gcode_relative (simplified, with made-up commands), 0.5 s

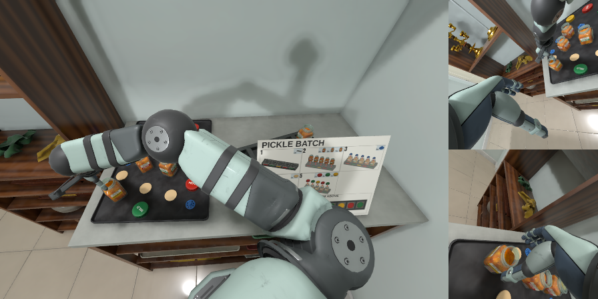R 613 90 138, -1 0 -100, 99 16 -1, 73, tips 13 -4 105, 17 82 105, 4 82 106, -11 82 102. L 379 230 321, 0 0 -100, -100 0 0, 81, tips 13 10 103, 18 -89 104, 3 -89 105, -11 -90 102. Base. Head -39 49. Camera 115 -46 639, 51 -41 -75, -63 -78 0

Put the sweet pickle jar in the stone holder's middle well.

T1 G91 G1 X4.9 Y-2.9 Z-61.7 A0.2 B-0.2 C-0.5 S72.7
